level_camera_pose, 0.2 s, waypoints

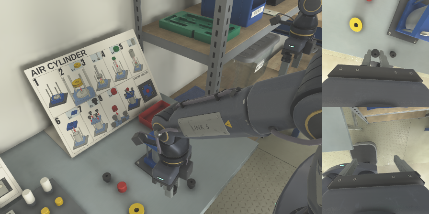R 409 443 738, 0 100 0, 67 0 74, 110. L 22 579 394, 0 100 0, 50 0 87, 23. Base. Camera 650, -1 62 78, 100 1 0
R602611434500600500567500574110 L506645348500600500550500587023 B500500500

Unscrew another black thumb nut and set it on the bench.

L506653347500600500565500576000
